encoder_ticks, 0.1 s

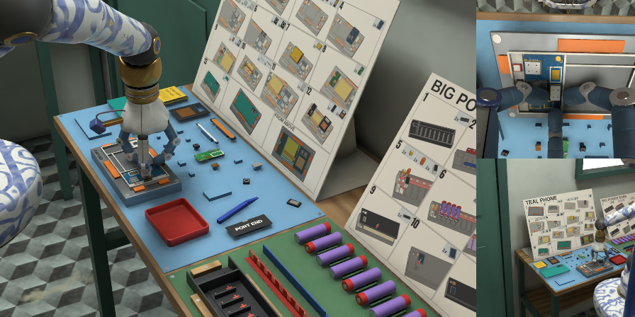R joints -111 -52 -105 127 -64 58 -17, 413 -67 29, 0 0 -100, 48 88 0, 19, tips 0 -18 133, 16 9 133, -15 8 132. Torso joints 480. Base. Camera 40 -1073 717, 42 74 -53, 87 -49 0
790,1459,854,3488,1325,2707,1855,19,0,-18,133,16,9,133,-15,8,132,480,0,0,2048

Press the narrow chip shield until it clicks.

793,1461,859,3487,1330,2710,1852,20,0,-18,133,16,9,133,-15,8,133,480,0,0,2048
